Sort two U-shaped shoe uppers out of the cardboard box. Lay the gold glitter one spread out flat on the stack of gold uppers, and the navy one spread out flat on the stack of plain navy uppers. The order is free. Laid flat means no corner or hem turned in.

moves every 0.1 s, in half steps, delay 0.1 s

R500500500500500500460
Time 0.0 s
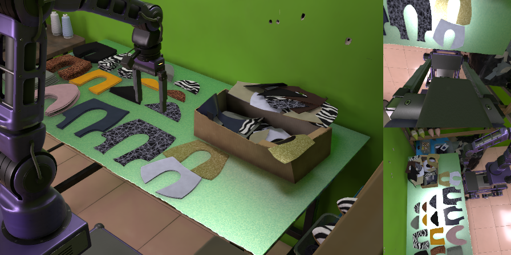C532 R471662532500600500578500437080e423565467

R510502499503500500460
R525506497506500500460
R548512494511500503500
R569516493516498504500
R586518493518498504500
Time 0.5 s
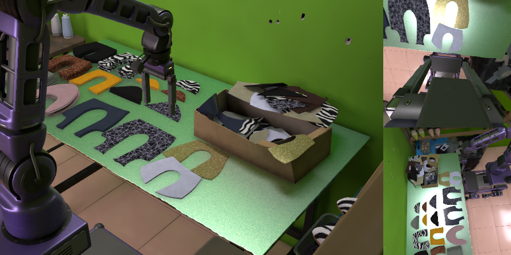C532 R481664531498600508578507438070e427565468

R595520493521500504468
R599522492524500504500
R600522490524500504500
R600522490523500506500
R599522492523500506500
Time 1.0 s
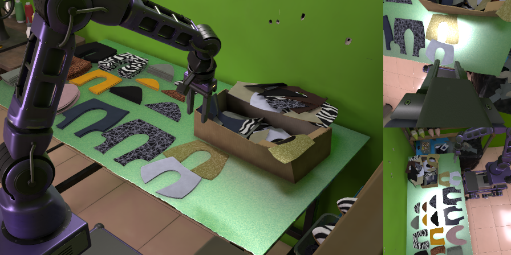C532 R508670529492596528577524441038e444571471

R598522493523502503500
R599520492523502503500
R600522490523502506500
R600522490523504506500
R598522493523504506500
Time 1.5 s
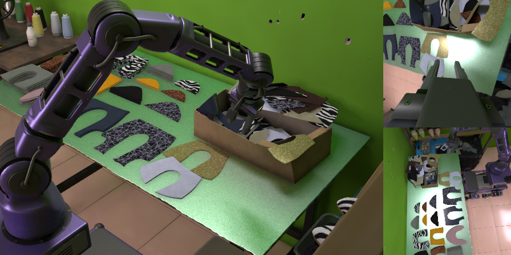C532 R533676527488588546575538446038e463581470

R598522493521504507500
R599524492521506507500
R596526492521506507500
R588532495520506506500
R575544499516504504500
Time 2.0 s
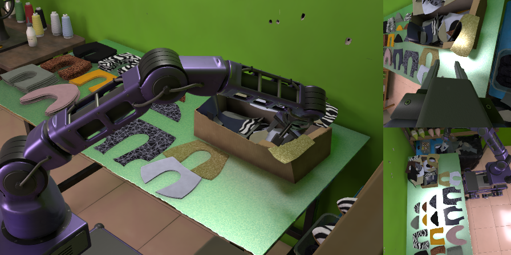C532 R562684525484575565569555453038e490611465

R554550503510504501500
R538558504506502500500
R525550506503502500500
R516544507
R507528504
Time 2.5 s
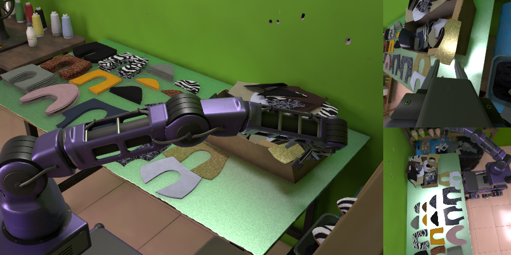C532 R571696526484571568567559455038e497631465

R504512501501500499500
hold
hold
R499500501
R497506506500502503500
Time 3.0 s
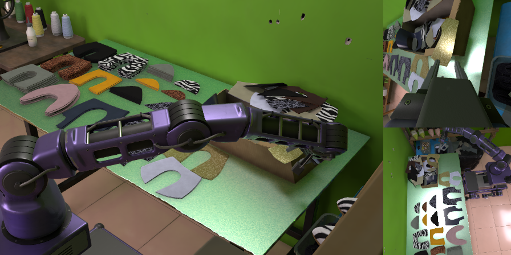C532 R572699526485571569567559455038e498634465

R496514510500506506500
R494522517499510507500
R491524523497512508500
R491528525499512510500
R493528521500510508500
